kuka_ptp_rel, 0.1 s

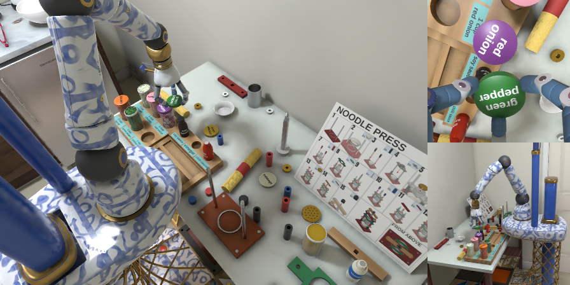R joints -49 21 -14 119 7 40 35, 378 228 170, 2 -1 -100, 100 -8 2, 50, tips 0 -32 146, 29 17 146, -28 16 146. Torso joints 564. Base. Camera 41 -524 878, 34 54 -77, 77 -63 -10

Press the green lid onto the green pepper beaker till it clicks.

PTP_REL {A1 -3.06, A2 -0.40, A3 0.60, A4 0.20, A5 -0.50, A6 0.16, A7 3.98}
GRIP(34.9)
